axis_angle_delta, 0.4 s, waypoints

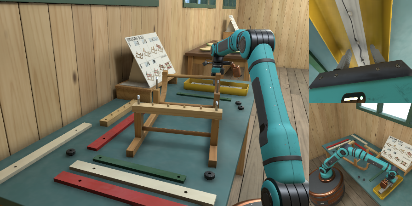R 367 -879 30, 0 0 -100, -12 -99 0, 56. Camera 275 813 482, 27 -91 -33, -96 -28 0

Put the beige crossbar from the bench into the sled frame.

position: 2.1 2.7 15.4; rotation: 0.00 0.02 1.00 5.2
